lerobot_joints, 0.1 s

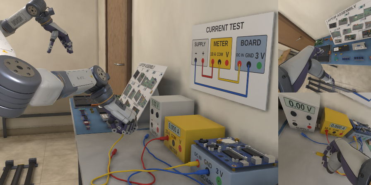R joints -10 60 -7 117 25 -71 89, 455 -417 851, 14 23 -96, 62 -78 -9, 0, tips 16 37 106, 19 51 108, 6 45 63, -10 42 56, -22 41 51. L joints 81 40 -63 115 57 -98 65, 544 136 1127, 0 0 -100, -100 0 0, 96, tips 15 12 123, 21 -106 124, 4 -106 125, -13 -107 122, -28 -104 102. Torso joints 738. Base. Camera -143 -1071 1138, 71 69 -16, 70 -71 1
{"right_j1.pos": -10.1, "right_j2.pos": 59.6, "right_j3.pos": -7.3, "right_j4.pos": 117.1, "right_j5.pos": 25.0, "right_j6.pos": -71.2, "right_j7.pos": 89.1, "right_grip.pos": 0, "right_thumb_x.pos": 16.2, "right_thumb_y.pos": 36.8, "right_thumb_z.pos": 106.2, "right_index_x.pos": 19.2, "right_index_y.pos": 51.3, "right_index_z.pos": 107.7, "right_middle_x.pos": 6.5, "right_middle_y.pos": 44.9, "right_middle_z.pos": 62.7, "right_ring_x.pos": -10.4, "right_ring_y.pos": 42.1, "right_ring_z.pos": 56.2, "right_little_x.pos": -21.6, "right_little_y.pos": 40.9, "right_little_z.pos": 51.2, "left_j1.pos": 80.8, "left_j2.pos": 40.3, "left_j3.pos": -63.4, "left_j4.pos": 115.5, "left_j5.pos": 56.8, "left_j6.pos": -98.0, "left_j7.pos": 64.6, "left_grip.pos": 100, "left_thumb_x.pos": 15.1, "left_thumb_y.pos": 12.0, "left_thumb_z.pos": 123.1, "left_index_x.pos": 21.1, "left_index_y.pos": -105.7, "left_index_z.pos": 124.2, "left_middle_x.pos": 4.0, "left_middle_y.pos": -106.2, "left_middle_z.pos": 125.3, "left_ring_x.pos": -12.5, "left_ring_y.pos": -106.9, "left_ring_z.pos": 121.5, "left_little_x.pos": -28.1, "left_little_y.pos": -104.4, "left_little_z.pos": 102.2, "t1.pos": 738.0, "forward.pos": 0.0, "left.pos": 0.0, "turn_left.pos": 0.0}

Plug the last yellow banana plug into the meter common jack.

{"right_j1.pos": -8.2, "right_j2.pos": 57.3, "right_j3.pos": -5.6, "right_j4.pos": 116.2, "right_j5.pos": 25.4, "right_j6.pos": -78.0, "right_j7.pos": 94.6, "right_grip.pos": 0, "right_thumb_x.pos": 19.0, "right_thumb_y.pos": 49.1, "right_thumb_z.pos": 99.6, "right_index_x.pos": 21.2, "right_index_y.pos": 40.7, "right_index_z.pos": 101.4, "right_middle_x.pos": 6.5, "right_middle_y.pos": 45.0, "right_middle_z.pos": 62.7, "right_ring_x.pos": -10.1, "right_ring_y.pos": 42.0, "right_ring_z.pos": 56.4, "right_little_x.pos": -21.2, "right_little_y.pos": 40.9, "right_little_z.pos": 51.2, "left_j1.pos": 80.8, "left_j2.pos": 40.3, "left_j3.pos": -63.4, "left_j4.pos": 115.5, "left_j5.pos": 56.8, "left_j6.pos": -98.0, "left_j7.pos": 64.6, "left_grip.pos": 100, "left_thumb_x.pos": 15.1, "left_thumb_y.pos": 12.0, "left_thumb_z.pos": 123.1, "left_index_x.pos": 21.1, "left_index_y.pos": -105.7, "left_index_z.pos": 124.2, "left_middle_x.pos": 4.0, "left_middle_y.pos": -106.2, "left_middle_z.pos": 125.3, "left_ring_x.pos": -12.5, "left_ring_y.pos": -106.9, "left_ring_z.pos": 121.6, "left_little_x.pos": -28.1, "left_little_y.pos": -104.4, "left_little_z.pos": 102.2, "t1.pos": 738.0, "forward.pos": 0.0, "left.pos": 0.0, "turn_left.pos": 0.0}
